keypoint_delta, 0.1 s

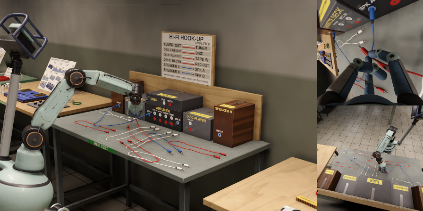R -144 664 2447, -7 71 71, -2 71 -71, 13, tips 0 27 100, 8 -1 141, -8 0 142. Base. Camera 745, 0 24 97, 100 0 0

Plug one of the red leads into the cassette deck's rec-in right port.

R464501533547510488538491508t500500500i487499492m513499493 B500500500
